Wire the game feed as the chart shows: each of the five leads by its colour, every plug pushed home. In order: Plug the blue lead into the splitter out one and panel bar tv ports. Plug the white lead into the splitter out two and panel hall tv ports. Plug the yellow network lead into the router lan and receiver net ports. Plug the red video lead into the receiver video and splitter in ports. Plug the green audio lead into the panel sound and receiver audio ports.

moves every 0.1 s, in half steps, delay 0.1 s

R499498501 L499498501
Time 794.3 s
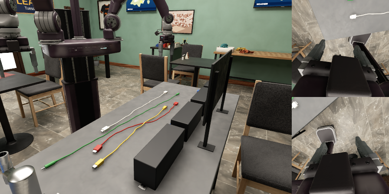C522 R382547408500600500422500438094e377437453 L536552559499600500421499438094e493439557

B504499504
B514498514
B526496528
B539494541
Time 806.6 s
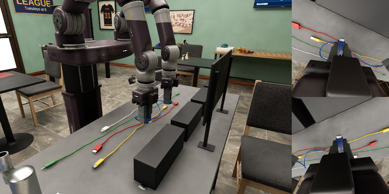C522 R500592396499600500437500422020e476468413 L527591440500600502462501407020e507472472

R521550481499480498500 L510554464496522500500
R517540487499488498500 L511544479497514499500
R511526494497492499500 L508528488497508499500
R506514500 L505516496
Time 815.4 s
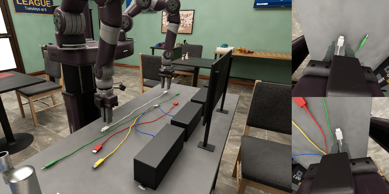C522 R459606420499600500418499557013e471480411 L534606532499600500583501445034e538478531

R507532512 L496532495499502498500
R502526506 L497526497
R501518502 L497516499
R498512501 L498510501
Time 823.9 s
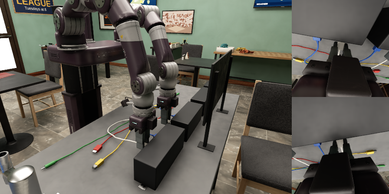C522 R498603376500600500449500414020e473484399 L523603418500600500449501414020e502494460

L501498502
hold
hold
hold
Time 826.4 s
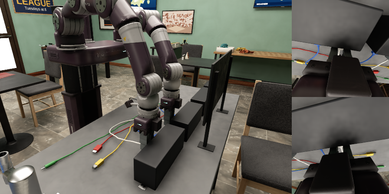C522 R501604374498600501448500414020e475488399 L526604416499600501449500414020e504499460

R525498486 L521498488
R524496489 L521496488
hold
hold
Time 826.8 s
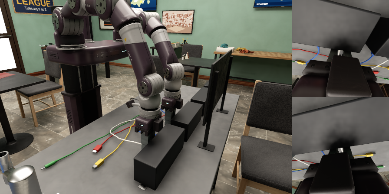C522 R502604374498600501449500414020e476489399 L527604416499600502449501414020e505501460

R522498490 L519498488
R518498491 L516498492
R513498495 L511498494
R507496497496500495514 L506496498497500497514
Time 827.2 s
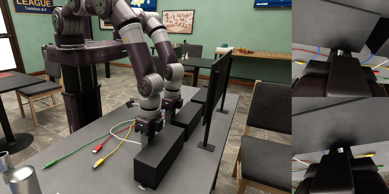C522 R502604374498600501449500414020e476489399 L527604416499600501449500414020e505500460

R504494500 L502494499
R498490505499500498500 L494492507
R488474509 L485474510
R479456512 L478458517500498500500
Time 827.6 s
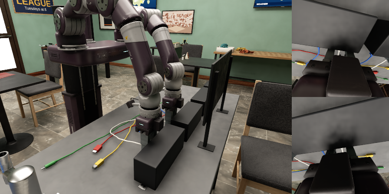C522 R503603373500600500449500414034e475486399 L528602416500600500449500414034e504497460

R471446513500506500500 L479448523500494500500
R468446512501512502494 L479446529500488500494
R467456504501520502500 L484456538500480500500
R465468498500528500500 L491468544500472500500
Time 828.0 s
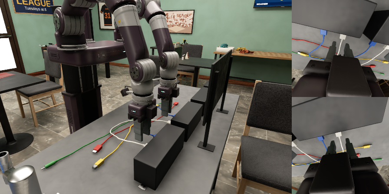C522 R497592375500600500444500417028e472475401 L523592420501600499455500411028e502484462

R466482494500534500500 L499482548501466502500
R466490489501536502500 L501490549501464502500
R470492488501538502500 L504494550503462501500
R467492487500538500500 L505494552503462501500
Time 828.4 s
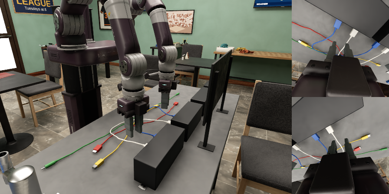C522 R490589373500600500425500434028e467470399 L523589430500600499478499402028e503475466

R467494487500538500500 L505492552500462500500
R468494489500538500500 L505494552500462500500
R469496490500538500500 L503496548500462500500
R470498488500538500500 L504500550500462500500
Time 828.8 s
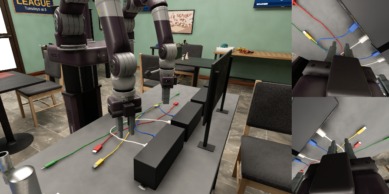C522 R483588370500600500409500458028e462468397 L524588440500600500507500400028e505470470

R472502487499538503500 L505502547500462500500
R472504487499538503500 L502506546501462502500
R470504490500538500500 L504506545500462500500
R470506490500538500500 L504508545502462499500
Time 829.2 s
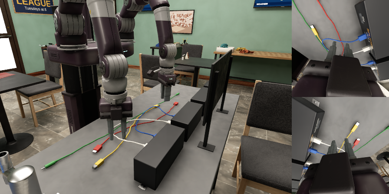C522 R477589367500600500401500486028e459469394 L525589450500600499535500406028e508468474

R472506489498538501500 L502506546500462500500
R472506487498538501500 L502508546500462500500
R472506489500538500500 L504508545500462500500
R472508489500538500500 L504510545500462500500
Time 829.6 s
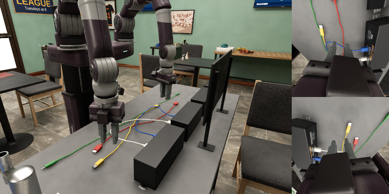C522 R471590364500600500401500515028e455470391 L526591459500600500560500420028e511467477

R470514488498536501500 L503514548500464500500
R470520488498532501500 L503520548500468500500
R470522490500528500500 L504524544500472500500
R476522492500522500500 L504524539500478500500
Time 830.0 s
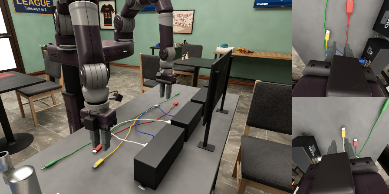C522 R465594361500600500408500539028e452472388 L527594469500600500579500438028e514468481

R483520494498514501500 L501520532500486500500
R489514498498508501500 L501514521500492500500
L500506513
R496498501 L500502504500498500500
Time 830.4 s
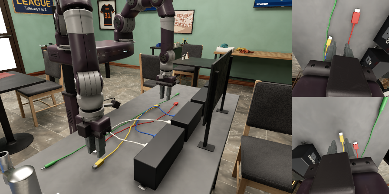C522 R461599360499600500413499548028e449476386 L528598474500600500584500446028e518472483

L499500503
hold
R501498502 L499498503500502500485
R501504504 L497502508500506500500
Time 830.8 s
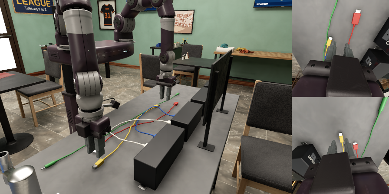C522 R461598360499600500412500548028e449476385 L527599474500600500585500447028e518472483

R501510508500502500500 L493510515500510500500
R503518514 L489520528500518500500
R504526518 L486526535500524500500
R504534518499500498500 L487532535499524498500
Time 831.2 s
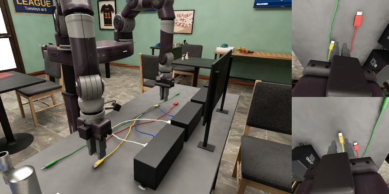C522 R462602361499600500413499549028e450478385 L526602478500600500578500438013e519474483

R503536514 L490536530499518498500
R502534510 L494534517500510500500
R500528506 L497528508500504500500
R499518503 L499518503
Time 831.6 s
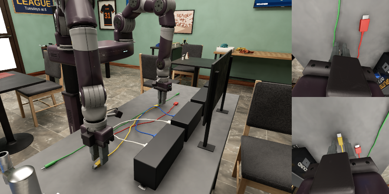C522 R462610363500600500413500549028e452485385 L524609482500600500571500430013e522481484

R499510503 L499512503
R499506503 L499508503
R499506503 L499506503
L499504503
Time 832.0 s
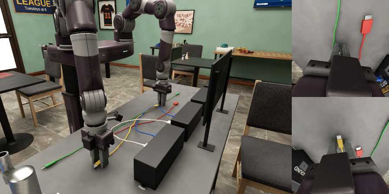C522 R462612363500600500413500549028e452488384 L524612482500600500571500430013e522485484

R501502502
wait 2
L501500502
L501496502
hold
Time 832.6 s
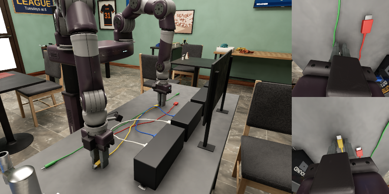C522 R462612363500600500413500549028e452489384 L524612483500600500571500430013e522485484

L499496503500500500515
hold
hold
hold
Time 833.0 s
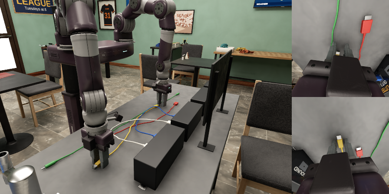C522 R462612363500600500413500549028e452489384 L524612483500600500571500430028e522484484

hold
L494500500
L487500500
L483498494
L481498484
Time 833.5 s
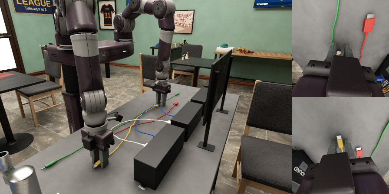C522 R462612363500600500413500549028e452489384 L522612482500600500571500430028e522484483

L480500480
L478500481
L478498482
L480498482
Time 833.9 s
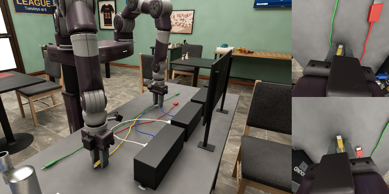C522 R462612363500600500413500549028e452489384 L517612478500600500571500430028e516484478

L483500483
L484502485
L490502491
L495502498
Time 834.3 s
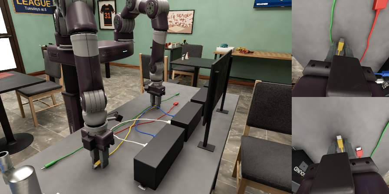C522 R462612363500600500413500549028e452489384 L514612474500600500571500430028e513484476

hold
L499502503
hold
hold
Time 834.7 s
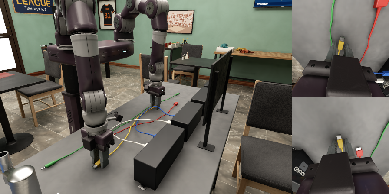C522 R462612363500600500413500549028e452489384 L514612474500600500571500430028e513485475

R501500502 L499498503
R499496503 L499496503
hold
R499496503
hold
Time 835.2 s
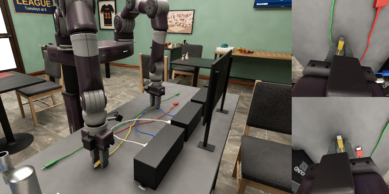C522 R462612363500600500413500549028e452488384 L514612474500600500571500430028e513484475

R499496503500502500472 L501498502500502500472
L501498502
R501498502500500500500
hold
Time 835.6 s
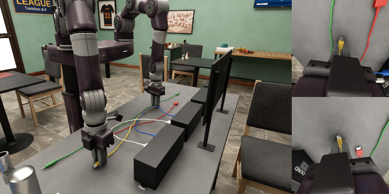C522 R462612363500600500413500550014e452488384 L514612474500600500570500429014e513484475

hold
hold
R496492506 L495494504
R489486511 L491488505
R477476519 L484478508
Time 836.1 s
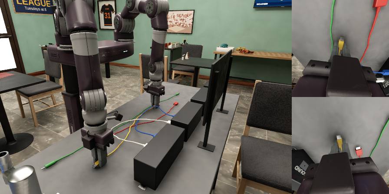C522 R462611364500600500413500550014e452488384 L514611474500600500570500429014e513484475

R467468525 L473472512
R450460536 L460464519
R437454543 L452458525498498501500
R430450548 L449452528
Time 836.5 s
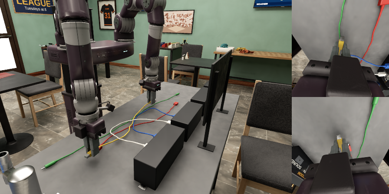C522 R454604370501600500413501550014e448480385 L507604477501600500570500429014e509478475

R428444548501500502500 L449444528
R433436544 L452438525
R439430542 L455432523
R448434537 L461434521
